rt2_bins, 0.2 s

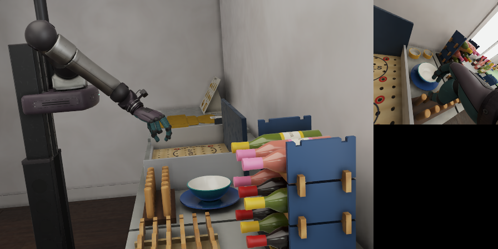R 430 -210 230, 24 1 -97, 80 -58 19, 34, tips 15 22 124, 24 71 125, 6 71 125, -10 41 66, -21 39 60. Base. Camera 497 -1664 556, 2 98 -19, 100 -4 -8

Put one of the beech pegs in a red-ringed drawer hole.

0 128 124 104 128 128 128 164 128 128 128 128 128 128 128 128 128 128 128 128 128 128 128 128 128 128
